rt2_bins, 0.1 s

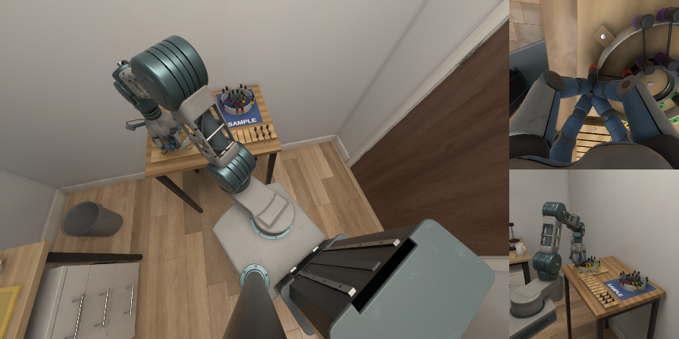R 541 142 57, -6 -3 -100, 45 -89 0, 6, tips 0 -17 156, 10 0 156, 0 8 151, -13 0 156. Base. Camera -8 125 651, 37 -27 -89, -59 -81 0

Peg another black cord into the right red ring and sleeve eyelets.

0 127 129 128 128 128 128 223 128 127 128 130 128 128 128 129 128 125 128 129 128 128 128
